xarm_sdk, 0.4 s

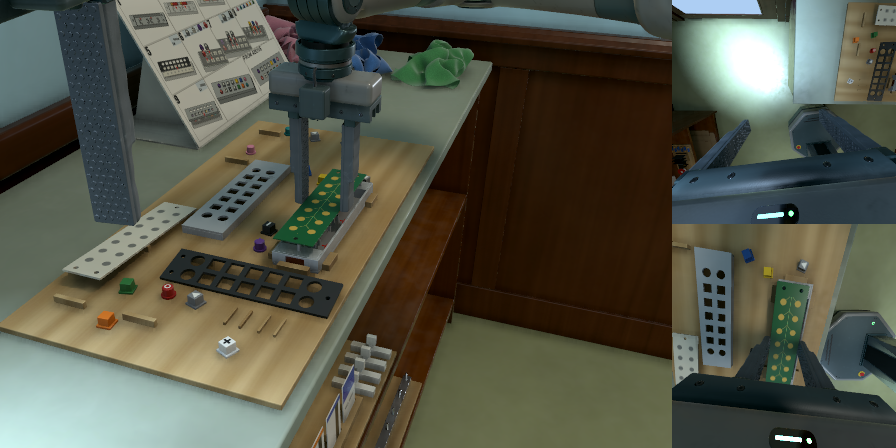R 519 -272 53, 1 0 -100, -99 15 -1, 51. L 540 260 284, 0 0 -100, 0 -100 0, 128. Base. Camera 358 489 459, 16 -85 -50, -98 -19 1
right.set_servo_cartesian([519.1, -271.7, 53.4, -179.7, 0.1, -98.7])
right.set_gripper_position(339)
left.set_servo_cartesian([539.6, 260.1, 283.6, -179.9, 0.1, 0.0])
left.set_gripper_position(850)
base.move(0.0, 0.0, 0.0)

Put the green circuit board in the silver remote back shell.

right.set_servo_cartesian([515.0, -271.0, 48.4, -180.2, -0.1, -98.8])
right.set_gripper_position(295)
left.set_servo_cartesian([540.0, 260.0, 283.3, -180.0, 0.1, 0.0])
base.move(0.1, 0.1, 0.0)
